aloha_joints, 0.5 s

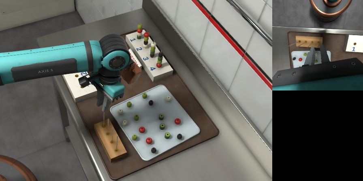R joints 28 -2 92 -6 100 -28, 525 -268 165, -21 0 -98, 0 100 0, 17. Camera 109 -810 1132, 44 42 -79, 74 -67 5
[0.482, -0.033, 1.613, -0.099, 1.745, -0.490, 0.16]

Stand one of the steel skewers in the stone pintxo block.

[0.482, -0.029, 1.668, -0.098, 1.687, -0.483, 0.16]
